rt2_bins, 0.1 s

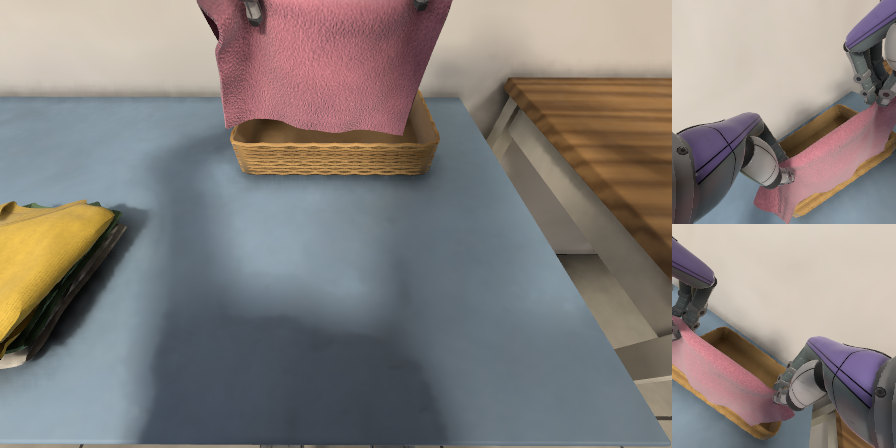R 560 -87 268, 6 5 -100, 100 7 6, 0, tips 16 37 125, 22 49 125, 2 47 124, -12 47 122. L 557 83 257, 6 -9 -99, -99 8 -7, 1, tips 14 -34 125, 17 -50 125, 3 -49 126, -13 -47 121. Base. Head 0 52. Camera 207 0 325, 62 0 -79, 0 -100 0

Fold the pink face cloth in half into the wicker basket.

0 128 128 128 128 128 128 255 128 128 128 128 128 128 128 128 128 128 128 128 128 128 128 128 128 128 255 128 128 128 128 128 128 128 128 128 128 128 128 128 128 128 128 128
